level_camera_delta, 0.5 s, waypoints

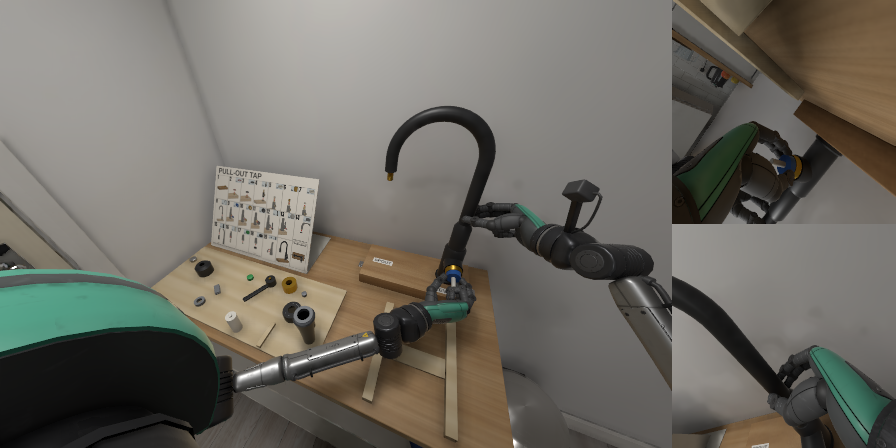R 290 306 418, -70 40 60, 65 -2 76, 19, tips 23 31 123, 24 66 125, 6 64 125, -10 43 56, -22 42 51. L 250 443 358, 43 -14 89, -88 -26 39, 21, tips 14 -34 123, 24 -68 126, 7 -73 127, -10 -43 56, -22 -42 51. Base. Head 32 31. Camera 1340, -3 59 81, 100 6 0

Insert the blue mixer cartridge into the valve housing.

R499500501499501501485t505535482i497480492m500484493r500500500l500500500 L488500508501498500480t505471486i497523492m499529488r500501500l500500500 B500500500
